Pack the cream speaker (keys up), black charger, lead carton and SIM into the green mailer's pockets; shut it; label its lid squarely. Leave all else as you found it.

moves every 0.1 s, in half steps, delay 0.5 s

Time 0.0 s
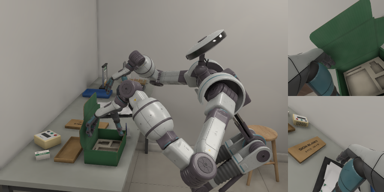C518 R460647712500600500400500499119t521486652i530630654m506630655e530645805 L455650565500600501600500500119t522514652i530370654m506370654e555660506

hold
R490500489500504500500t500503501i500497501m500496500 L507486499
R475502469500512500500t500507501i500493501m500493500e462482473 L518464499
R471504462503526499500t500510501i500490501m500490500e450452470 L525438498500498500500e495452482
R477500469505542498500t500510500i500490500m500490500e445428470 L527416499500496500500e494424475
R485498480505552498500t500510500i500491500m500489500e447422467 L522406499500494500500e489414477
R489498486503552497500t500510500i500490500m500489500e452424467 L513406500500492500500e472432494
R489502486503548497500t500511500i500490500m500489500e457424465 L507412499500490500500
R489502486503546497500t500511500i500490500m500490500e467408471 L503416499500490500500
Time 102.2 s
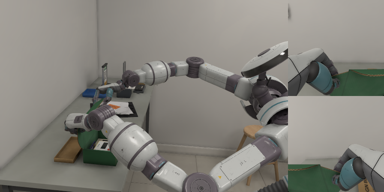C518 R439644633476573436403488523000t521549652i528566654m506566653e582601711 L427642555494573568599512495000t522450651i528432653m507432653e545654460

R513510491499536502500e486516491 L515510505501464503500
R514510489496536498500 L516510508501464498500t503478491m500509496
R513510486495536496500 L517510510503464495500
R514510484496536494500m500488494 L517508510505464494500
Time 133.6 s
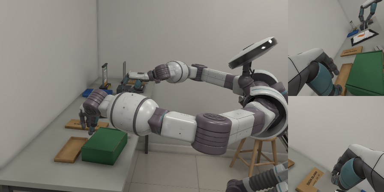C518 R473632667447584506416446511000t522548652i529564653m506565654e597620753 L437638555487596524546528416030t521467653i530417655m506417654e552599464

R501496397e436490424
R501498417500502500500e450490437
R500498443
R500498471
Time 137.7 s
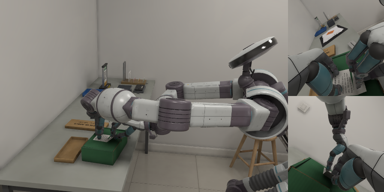C518 R465665590433572517430431517000t522548652i530564653m506565654e550636688 L443665596500600500508500400030t521467653i530417655m506417654e526597497

hold
Rt500505499i500497499m500498499
R497498501t500499500i500499500m500499500 L499526497i499499500
R495496502i500501500m500501500 Lm500498501
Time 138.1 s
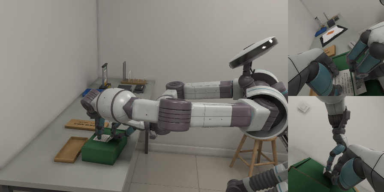C518 R465665590433572517430430517000t522548652i530564653m506565655e550636688 L443665596500600500508500400030t521468653i530417654m506417654e526597497

R495496502
R495496502m500500499
R493496501m500501500 Li500499501
R493496501t499498499i500503500m500503500
R493496501t499493500i500508501m500509501
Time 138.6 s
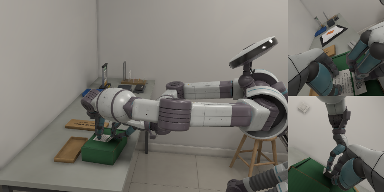C518 R465665590433572517430430517000t522547653i530565654m506565655e550636688 L443665596500600500508500400030t521467653i530417654m506417654e526597498

Rt499497499i500504500m500504500 Lt501500500
R500498500t499494500i500506500m500507500
R504498500t499492500i500508501m500508500 Lm500498501
R508498497t499491500i500508501m500508500 Li501498500
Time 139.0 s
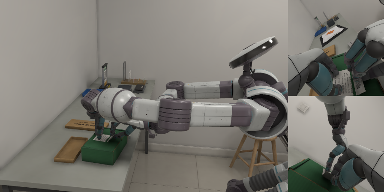C518 R464664590433572517430431517000t522546653i530565653m506565654e550635688 L443665596500600500508500400030t521467653i529417654m506417654e526597497

R511498496t498494500
R515498496i500502500
R496500500 Lm499497502
Rt500503500 L500526500
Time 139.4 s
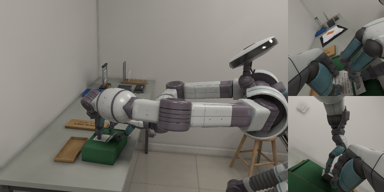C518 R463663590433572517430431517013t522539653i530571654m506572654e550635688 L443665596500600501508501400030t521467653i529417655m506417654e526597497

R490506502t501505500 Lt501501500
Rt501505500
Rt500503500 Li499498501
hold
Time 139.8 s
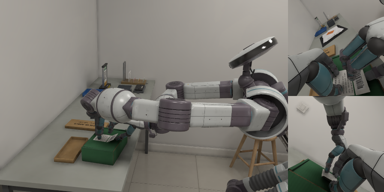C518 R465663590432572517430430517029t521530653i530579655m506580654e550635688 L443665596500600500508500400030t522467653i530417654m506417654e526597497

R503502499 L499526497t501500500m500496502
R524502496
R545504492500498500500e502500505
R560510490e503502508 Lt501499500m500495501
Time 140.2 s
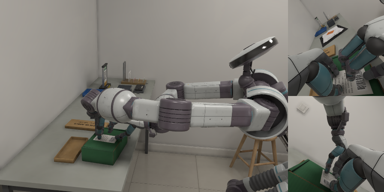C518 R464663590433572517430430517025t521535653i530580655m506580654e551636688 L443665596499600500508500400030t521468653i530417654m506418654e526597497

R562520489501498498500e503512503
R552542487e503526497
R536556490e503532493 Li500498500
R512558492e503530493 Lm500497502
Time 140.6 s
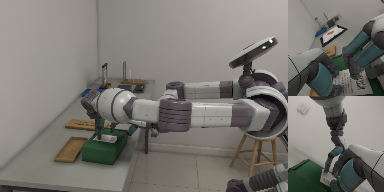C518 R468662589432572516430431517024t521535653i530580655m506580654e551636688 L443665596500600501508501400030t521468653i530417655m506418654e526597497

R493554497e503526493 Li500498500
R483546499e503520495 Lt501500501m500497502
R485536500e502514496 Lt501497500i500501500m500500501
R489522499 Lt501494499i500504499m500502500
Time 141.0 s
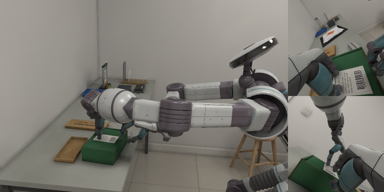C518 R481668587432572515430431516024t521535653i530580655m506580654e551639689 L443665596500600501508501400031t521468653i530417655m506416654e526598497

Lt501493498i500506499m500503499
L498528499t501494499i500503500
L498528499t501497500m500501500
R490514502m500498500 L498530499t501499500i500499500
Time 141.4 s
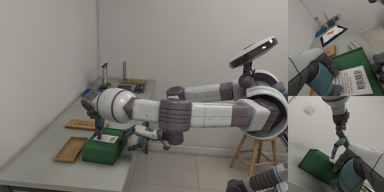C518 R481677586432572516430430516024t521535653i530580655m506580654e552644688 L443665596499600501508501400031t521467653i530416654m506416654e526597497

R493508501 Lt501501500i500498500
R495504502 Li500497501
R495502502m501497500 Lt501502501m500499501
R496504500
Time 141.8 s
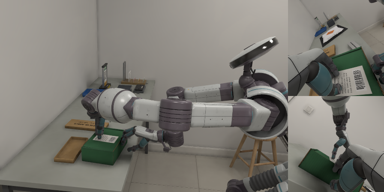C518 R481678586431571517431429516025t521535653i530580655m506582654e552645687 L443666596499600500508500400024t521464652i530421654m506418653e526597497

hold
hold
hold
Li500496501
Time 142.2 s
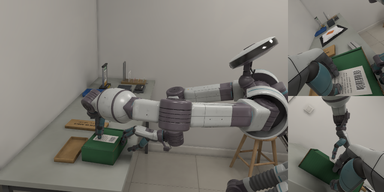C518 R481678586432571516430430516024t521535653i530580655m506581654e552645687 L443666597500600500508500400024t521464652i529421653m506419653e526597497

L504524495t500503501
Rm499501501 L511520494
L521516492
Rm499502501 L530514492
L533514491
Rm500502500 L533512491
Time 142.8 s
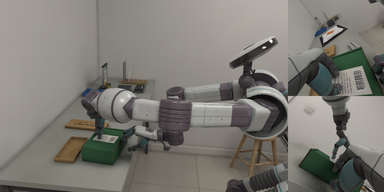C518 R481678586432572516430431516023t521535653i530580655m506579654e552645687 L443666596500600500508500400024t521464652i529421654m506419653e526597497

L533510491
L533510491
Rm500503500 L533510491
Rm500503501 L532510493
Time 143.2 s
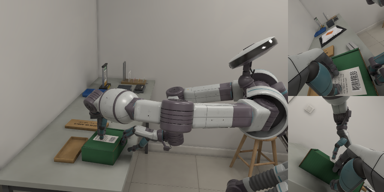C518 R481678586432572516430430516024t521535653i530580655m506579655e552645687 L447666595500600500508500400026t520465653i529418654m506418654e528597494

L528510493
Rm500503501 L526510492
Rm500503501 L523510493
L518508495
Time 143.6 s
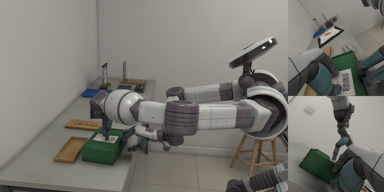C518 R481678586432572516430430516024t521535653i530580655m506579654e552645687 L454666594499600500508500400028t520466653i529418654m506418654e531597488

Rm500504501 L510508498
hold
L503508499
hold
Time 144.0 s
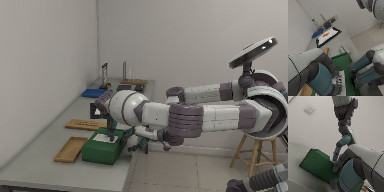C518 R481678586432572516430430516024t521535653i530580655m506579654e552645687 L460666592499600500508500400028t520466653i529418655m506418654e534597484

hold
R506494505 L500492500
R524480509i500501500m500505502 L499468497
R540458519499498497500m500501500e504476529 L494444484504494502500m500499500
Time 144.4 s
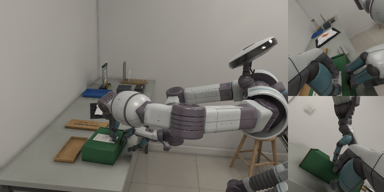C518 R481678586432572516430430516024t521535653i530580655m506580654e552645687 L462666592500600500508500400028t520466653i529418655m506418654e536597482

R547442531499496497500t500499500i500501500m500499499e508464545 L491432463507486503500
R531434547499492493500i500501500e516458565 L486440440513480506500t500502500i500499500m500499500
R504436563500488487500i500501500e528456588 L480456429515474505500t500501500
R483438574499486484500t500498500i500502500m500501500e537452596 L475468425517472506500t501502500i500498500m500499500
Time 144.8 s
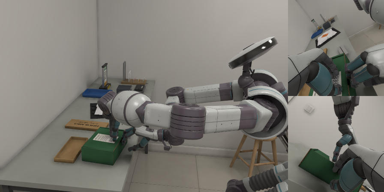C518 R482677587433572516430431516025t521535653i530580655m506583655e552645688 L462665592500600500508500400029t521466653i529417655m506418654e536597482

R480440577497486483500t500499500i500501500m500501500e542452595 L477470425517472506500t501500500i500499500e555534439
R480438577497486483500t500497500i500503500m500502500e546452592 L480468425517472506500t500502500i500498500m500498500e554538441
R481436575499484484500t500499500i500501500m500501500e550452587 L479468422517470506500t500501500i501500500m500499500
R480438572498484486500t500497500i500503500m500502500e552454579 L478468424516472508500t500502500i500499500m500499500
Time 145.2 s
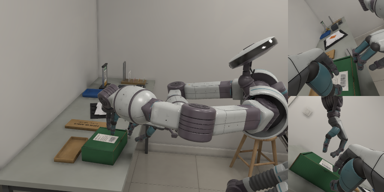C518 R490665595435575512426434513027t521535653i530581655m506582654e554639697 L460652582496600507520507402030t521467653i529417655m506417654e542595475

R481440570498486486500t500499500i500501500m500501500e551456570 L479470426516472508500i500499500m500499500
R483452560497488488500t500498500i500502500m500502500e544464553 L481474436513476506500
R487464542498492490500 L485480451509482504500e531520477
R492484523 L491490472505490503500e517520486
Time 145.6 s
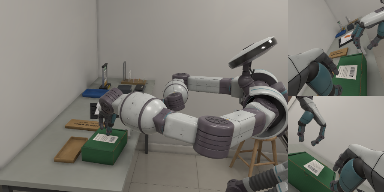C518 R485652611444583505418444506031t521532653i530583655m506584654e563628717 L454645566490598518539521411033t521469653i530415655m506415654e554601462

R496494509498498499500
hold
R499500502500500500500
hold
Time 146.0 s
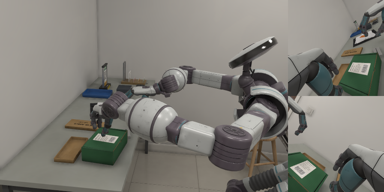C518 R482641624452588499412452498034t521531653i530585655m506586654e573619732 L450638552481595526554532422036t521470653i530414655m506414654e565606453

hold
hold
hold
hold
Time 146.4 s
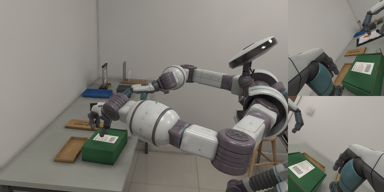C518 R481640626453588498412453497035t521530653i530586655m506586654e576617735 L449637549480594527556534425036t521470653i530414655m506414654e567608452

hold
hold
hold
hold
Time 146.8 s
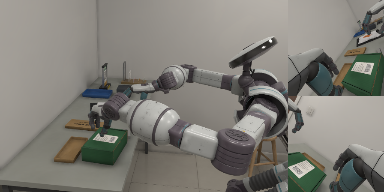C518 R481639626453589498412453497035t521530653i530586655m506586654e576617735 L449637549480594527556534425036t521470653i530414655m506414654e567608452

hold
hold
hold
hold
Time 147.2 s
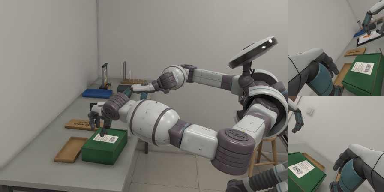C518 R481639626453588498412453497035t521530653i530586655m506586654e576617735 L449637550480594527556534425036t521470653i530414655m506414654e567608452

hold
hold
hold
hold
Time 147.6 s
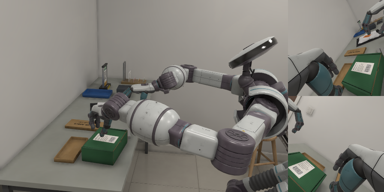C518 R481639626453588498412453497035t521530653i530586655m506586654e576617735 L449637549480594527556534425036t521470653i530414655m506414654e567608452

done
